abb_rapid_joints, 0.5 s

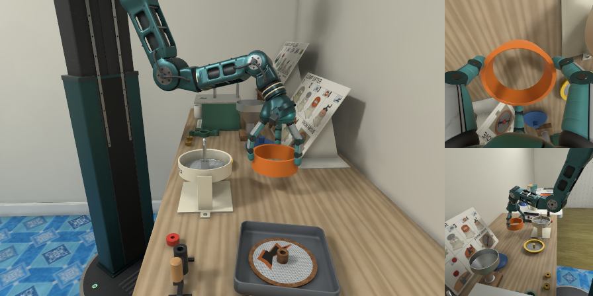R joints -17 15 90 -17 -68 -153, 518 104 110, 0 0 -100, -99 15 0, 123, tips 0 -71 154, 60 35 153, -60 35 153. Torso joints 755. Base. Camera 845 -573 412, -56 74 -36, 80 60 0
MoveAbsJ [-17.2,15.0,89.7,-17.4,-68.4,-152.9], vmax, fine, tool0;
g_MoveTo 123.3;
Set_thumb [0.0,-70.9,154.0];
Set_index [60.1,34.7,152.8];
Set_middle [-60.3,34.8,152.9];
Set_torso [754.6];
Set_base [0.0,0.0,0.0];

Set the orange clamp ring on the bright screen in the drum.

MoveAbsJ [-11.2,10.6,115.4,-17.0,-89.2,-158.7], vmax, fine, tool0;
g_MoveTo 108.3;
Set_thumb [0.0,-50.4,155.3];
Set_index [28.9,17.2,152.4];
Set_middle [-29.2,17.3,152.6];
Set_base [0.1,0.0,0.0];
